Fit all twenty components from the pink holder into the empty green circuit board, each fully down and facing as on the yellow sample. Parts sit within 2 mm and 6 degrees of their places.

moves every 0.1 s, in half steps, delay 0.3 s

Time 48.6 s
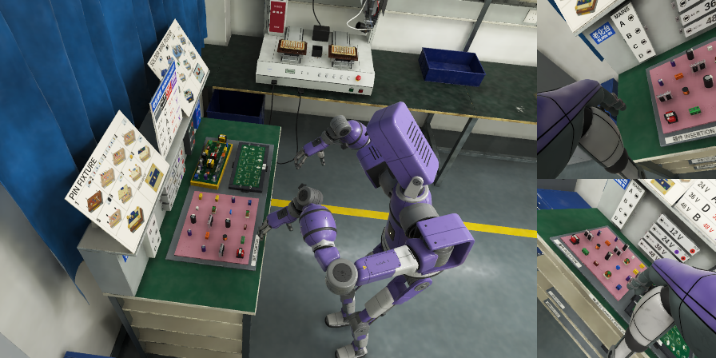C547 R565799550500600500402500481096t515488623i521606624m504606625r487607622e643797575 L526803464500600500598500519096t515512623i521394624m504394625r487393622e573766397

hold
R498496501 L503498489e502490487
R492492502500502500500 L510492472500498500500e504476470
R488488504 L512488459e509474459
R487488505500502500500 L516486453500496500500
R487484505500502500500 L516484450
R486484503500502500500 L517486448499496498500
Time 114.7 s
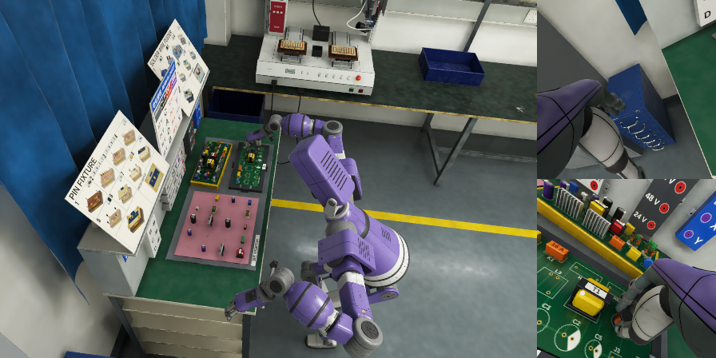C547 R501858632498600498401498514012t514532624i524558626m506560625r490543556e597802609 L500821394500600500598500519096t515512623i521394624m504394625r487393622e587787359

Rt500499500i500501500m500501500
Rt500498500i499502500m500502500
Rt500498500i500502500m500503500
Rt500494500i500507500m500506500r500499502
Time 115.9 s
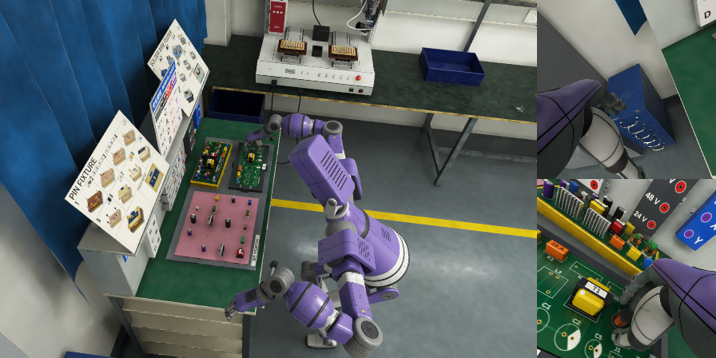C547 R501858632498600498401498514035t515522624i524572626m506572625r490540564e597802609 L500821394500600500598500519096t515512623i521394624m504394625r487393622e587787359

R494454464
R487458436
R482476411m501500500
R480490394
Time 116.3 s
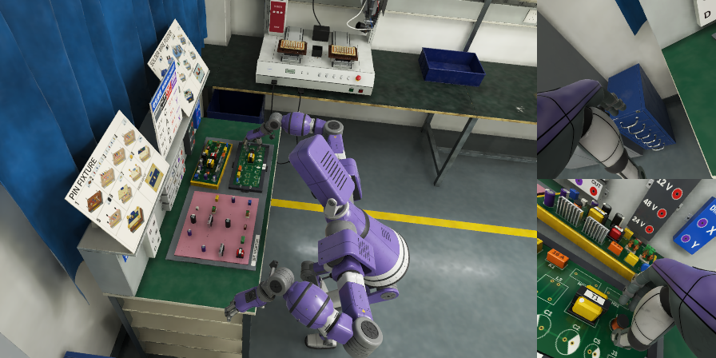C547 R501853630498600498401498515035t515522624i524572626m506572625r490540566e597802609 L500821394500600500598500519096t515512623i521394624m504394625r487393622e587787359

R479496388500498500500
R480496390
R478496386
R479496388
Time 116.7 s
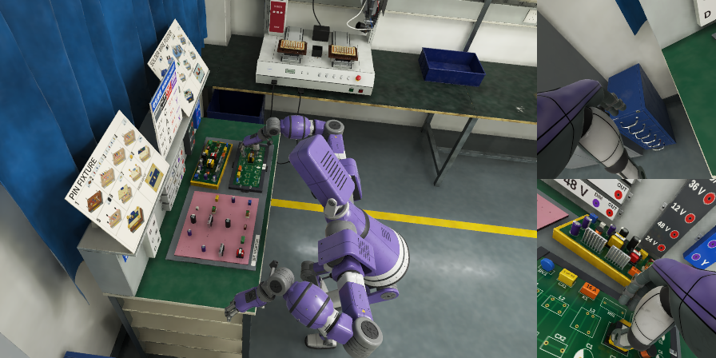C547 R497848610498600499401498514035t515522624i524572626m507572625r490540566e597801609 L500821394500600500598500519096t515512623i521394624m504394625r487393622e587787359

R477496389499498498500
R479496388
R479496388e428518490
R479496388502500499500e417516482
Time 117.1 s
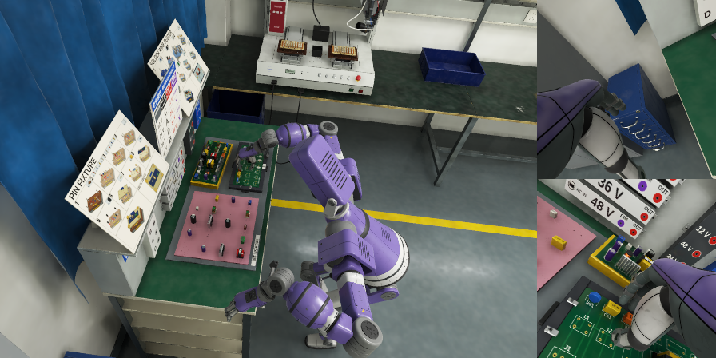C547 R492847586498600499401498514035t515522624i524572626m507572625r490540566e590804609 L500821394500600500598500519096t515512623i521394624m504394625r487393622e587787359

R476494387e408516476
R478496391
R478496386499498498500
R478496386
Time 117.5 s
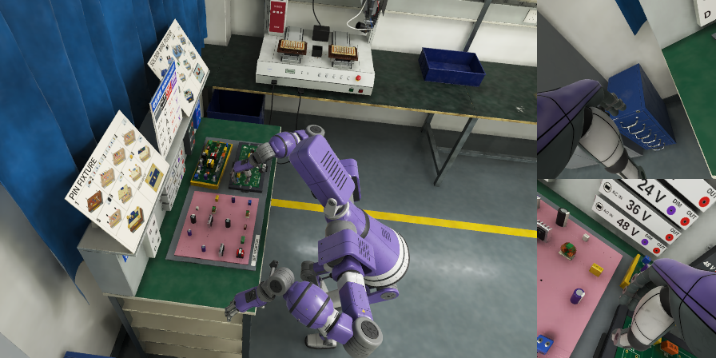C547 R488846563498600499401499513035t515522624i524572626m507572625r490540566e574808607 L500821394500600500598500519096t515512623i521394624m504394625r487393622e587787359

R478496386500498500500
R479496388e408504434
R480496390502498499500
R479496388
